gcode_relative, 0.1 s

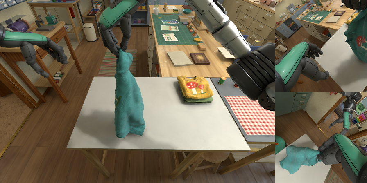R 424 53 1264, 4 -3 -100, -26 96 -4, 0, tips 15 39 125, 21 53 126, 5 49 127, -13 47 122, -28 48 109. L 432 272 1205, -1 -20 -98, -90 43 -8, 59, tips 15 -10 124, 21 -84 126, 4 -84 125, -13 -85 121, -28 -87 109. Base. Head 0 46. Camera 86 0 1453, 69 0 -73, 0 -100 0

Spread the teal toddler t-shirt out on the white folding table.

T1 G91 G1 X0.2 Y-2.0 Z5.7 A-1.4 B-1.0 C2.1 S0.0
T2 G91 G1 X-0.6 Y-0.6 Z-5.1 A-1.8 B0.9 C0.6 S59.2
